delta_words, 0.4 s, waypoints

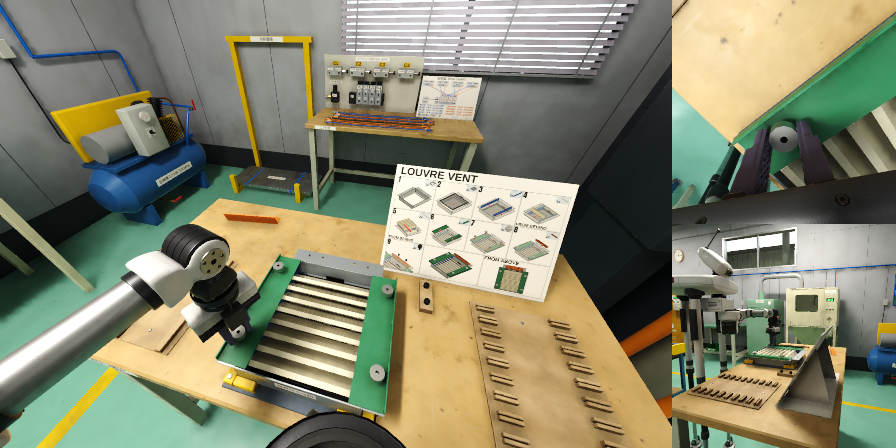R -194 465 236, 0 100 0, 65 0 76, 26. Base. Head 0 39. Camera 550, 0 63 78, 100 0 0

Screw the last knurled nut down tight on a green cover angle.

R near 1 cw 57 close 6 B500500500
